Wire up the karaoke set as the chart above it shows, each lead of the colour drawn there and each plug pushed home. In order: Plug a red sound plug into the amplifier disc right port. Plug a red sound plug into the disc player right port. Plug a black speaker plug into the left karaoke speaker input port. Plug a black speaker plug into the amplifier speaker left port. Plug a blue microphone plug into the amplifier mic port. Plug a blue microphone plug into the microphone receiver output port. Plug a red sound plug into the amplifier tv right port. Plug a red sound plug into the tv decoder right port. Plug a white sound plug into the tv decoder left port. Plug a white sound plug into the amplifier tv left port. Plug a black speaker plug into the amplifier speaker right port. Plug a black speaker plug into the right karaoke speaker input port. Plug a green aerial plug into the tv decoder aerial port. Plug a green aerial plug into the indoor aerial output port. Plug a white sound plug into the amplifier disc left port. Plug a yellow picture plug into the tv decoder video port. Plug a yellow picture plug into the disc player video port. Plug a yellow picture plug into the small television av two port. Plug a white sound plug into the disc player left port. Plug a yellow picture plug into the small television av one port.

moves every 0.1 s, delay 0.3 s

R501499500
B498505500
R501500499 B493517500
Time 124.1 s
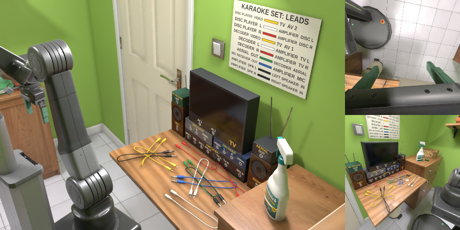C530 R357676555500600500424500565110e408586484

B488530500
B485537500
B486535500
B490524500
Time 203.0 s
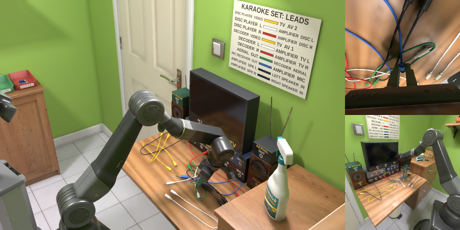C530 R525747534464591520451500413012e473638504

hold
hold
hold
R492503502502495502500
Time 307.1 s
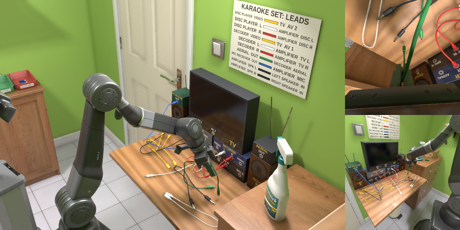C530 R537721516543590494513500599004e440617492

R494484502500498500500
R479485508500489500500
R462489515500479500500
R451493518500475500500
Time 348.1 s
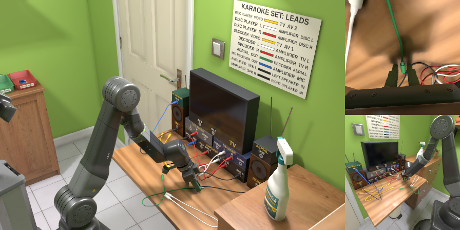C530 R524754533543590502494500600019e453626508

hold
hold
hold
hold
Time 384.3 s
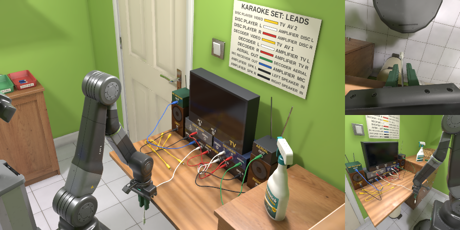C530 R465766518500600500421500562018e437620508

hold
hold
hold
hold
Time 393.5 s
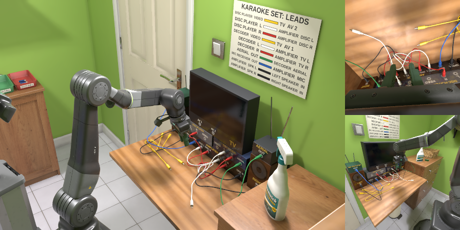C530 R509710558525597508467501594029e430616499

R492542527499538494496
R492541524498535495500
R492537521498531495500
R493527515499523496500
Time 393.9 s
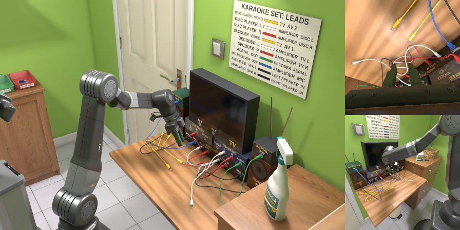C530 R505725573534593486536501593022e436627523

R496516509499514498500
R498506503500507500500
R499502500
hold
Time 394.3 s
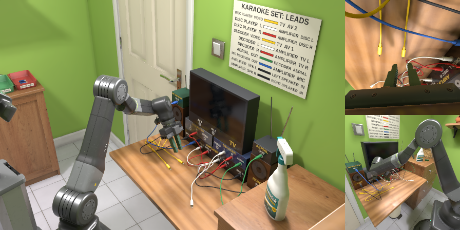C530 R503739582531590470569500572022e439636537

hold
hold
hold
R500499499
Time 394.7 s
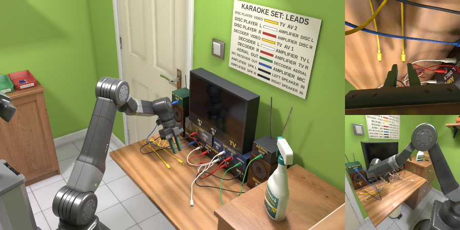C530 R502741583529590468573501568022e440638539

R501499499
hold
R500499499
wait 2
R502507496500504500500
R505515494500507500500
R507521493500508500500
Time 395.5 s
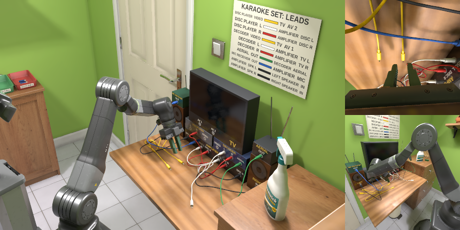C530 R503741583529590468573500568022e440638539

R506523493500508499500
R503520496500506499500
R501514498500502500500
R500507499
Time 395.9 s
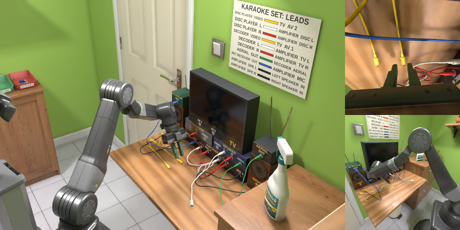C530 R505748580526590465580500560022e443642541

hold
hold
R500499499500500500478
hold
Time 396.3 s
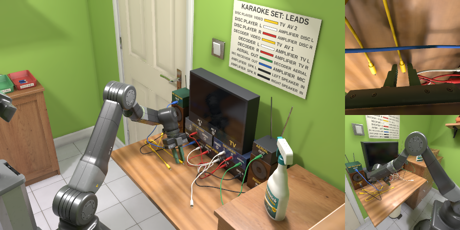C530 R505754580525590464582500557022e445645544

hold
hold
hold
hold
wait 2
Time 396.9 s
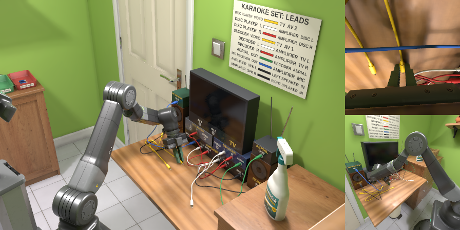C530 R506754580525590464582501557011e445645544

R500492499
R500483498501499500500
R501472494501493500500
R503465488500485500500
R505464481500474500500
R507466474500464500500
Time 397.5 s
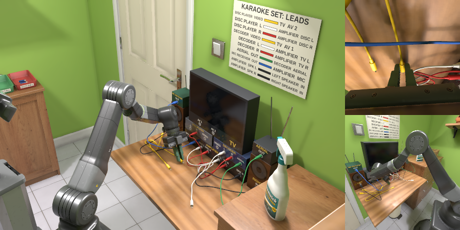C530 R506750580525590464581500558011e444643542

R508467472500460500500
R508467474500459500500
R510466478500459500500
R514469484500460500500
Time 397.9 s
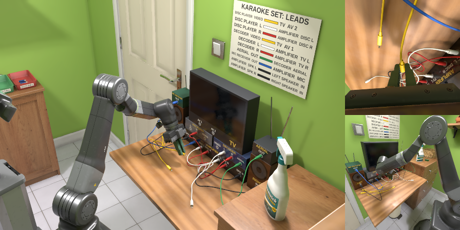C530 R508735572537590477554500584011e439630527

R526485496500461500500
R538504507499464500500
R543518513499470500500
R541524515500476500500
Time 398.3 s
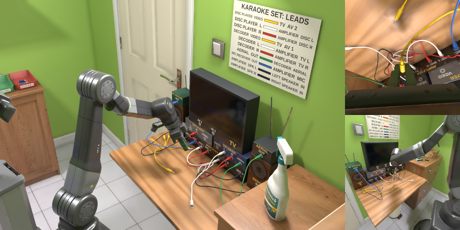C530 R514720562543590507486499599011e434618506

R534522515500484499500
R526517514500492499500
R517509512
R512502509
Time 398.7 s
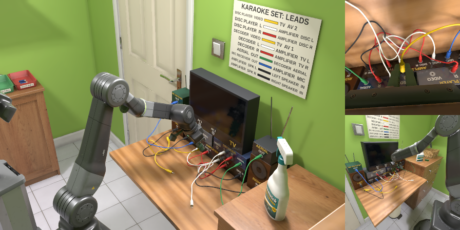C530 R533728568536591523447500585011e448626513

R506499504
hold
R499499499500499500500
hold
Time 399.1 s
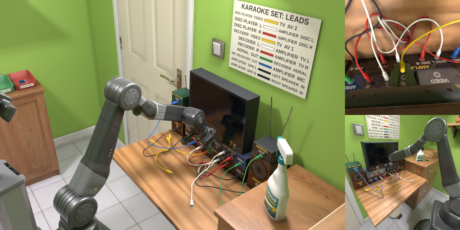C530 R540732573535590524443500582011e453630516

hold
hold
R502499502
R505500505
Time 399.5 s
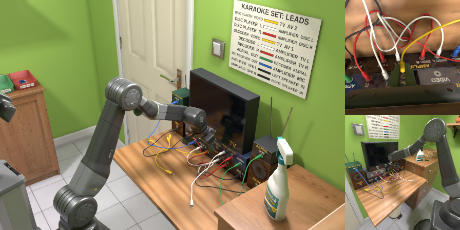C530 R540732573535590525443500582011e453630517

R506500505
R505499503
R504498502
R503499502
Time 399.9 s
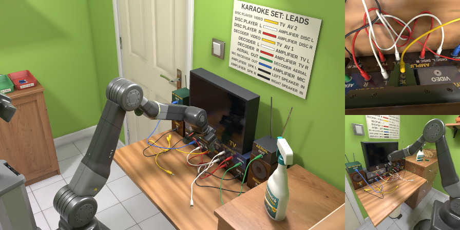C530 R542732575535590524443500582011e455631518

hold
R501500501
hold
R500500500
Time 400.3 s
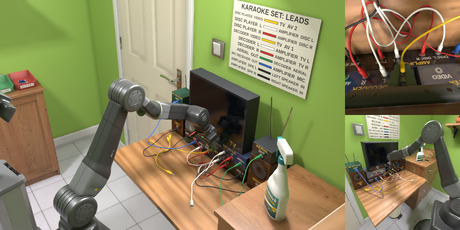C530 R544732576535590525442500582011e456632518

hold
R503500502
R505500503
R507500504
R507500505501500499500
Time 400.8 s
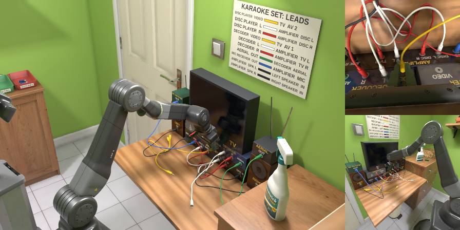C530 R544732576535590525443500582011e456632519

R508500506
R509500507
R507500505
hold
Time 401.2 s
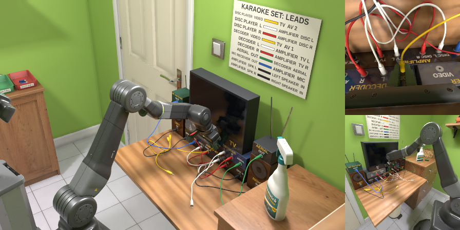C530 R546732578535591524443500582011e458634520

R504500503
R501500501
hold
R501499501
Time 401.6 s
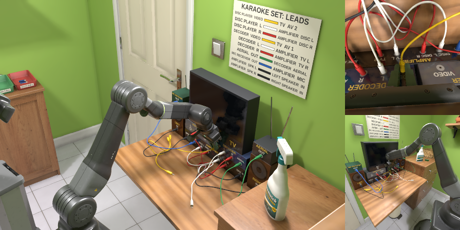C530 R546732578534591524443500582011e458635520

R501499501
hold
R499499499500500500500
hold
hold
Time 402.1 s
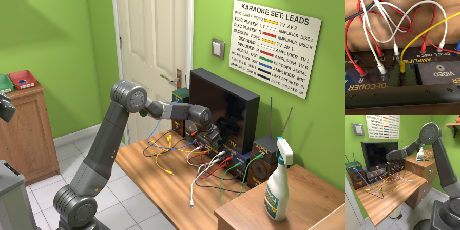C530 R546732578535590525442500582011e457634520

hold
R499499500500500500510
hold
hold
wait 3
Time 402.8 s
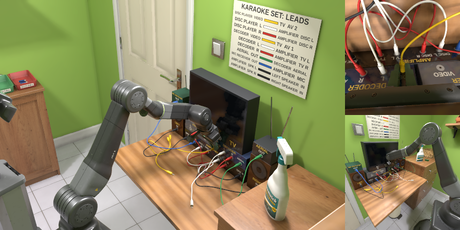C530 R546732578535590525442500582011e457634520

R500499499
hold
R497495498
R494489497
R487481498501498499500
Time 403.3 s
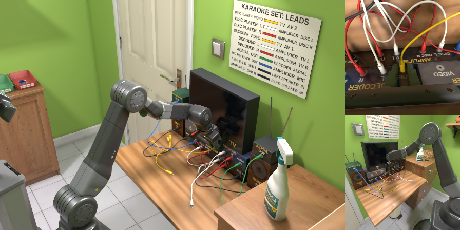C530 R546732578535590525442500582021e457634520

R479476501500496499500
R471477515500490500500
R466483532500483500500
R464489542500480500500
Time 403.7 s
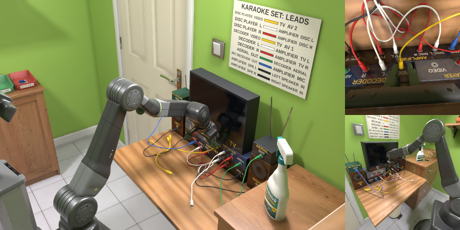C530 R542726577535590526441500581021e454631517

R463491544500479500500
R463498543500478500500
R464505543501478500500
R464513541501480501500
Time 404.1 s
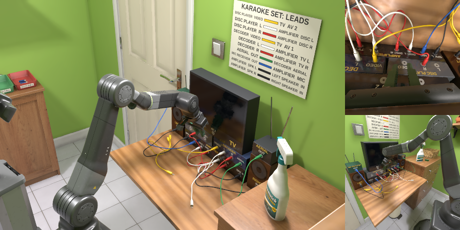C530 R525719594526590534420500560021e445628519

R465519539500481501500
R467524538500481500500
R468529536501482500500
R471528533501483500500
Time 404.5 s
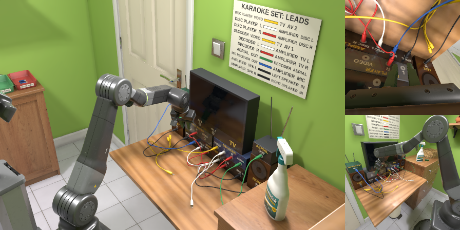C530 R509724613514590541405500532021e443632527

R474525529500485500500
R480519521500489501500
R487512513501493501500
R494505506501496500500
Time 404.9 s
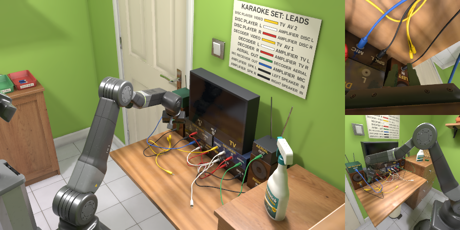C530 R496737628503590543400500506021e443639538

hold
hold
hold
R499503493496499500500
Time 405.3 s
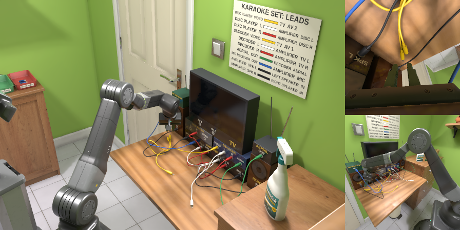C530 R493741632499590543400500499021e443642541

R499508486491497500500
R498513479485495499500
R498516474482494499500
R498518478484494499500
R499517484489496499500
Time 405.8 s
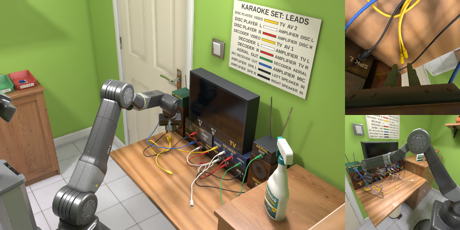C530 R492742629498593537400500496021e443643542

R499514491494498499500
R500510496498500500479
R500505499500500500500
hold
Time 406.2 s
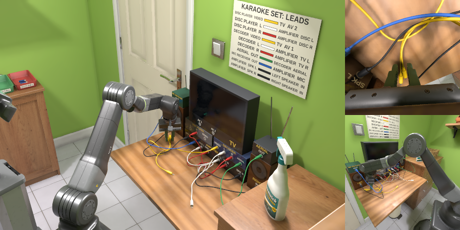C530 R492750620498599515401500488021e444647546

hold
hold
hold
hold
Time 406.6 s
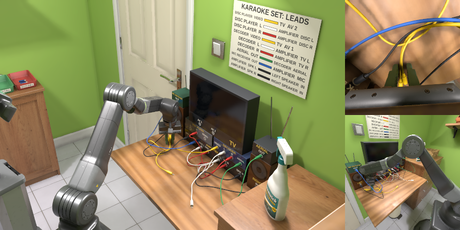C530 R492753619498599514401500488008e444648547

hold
R497499497500496500500
R493498495500491500500
R491498494500488500500
R490498494500487500500
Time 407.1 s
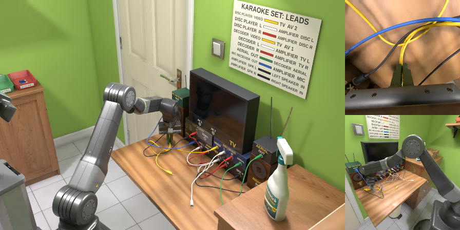C530 R492753619498599514401500487003e444648547

R491500494500488500500
R493501495500490500518
R496500497
hold
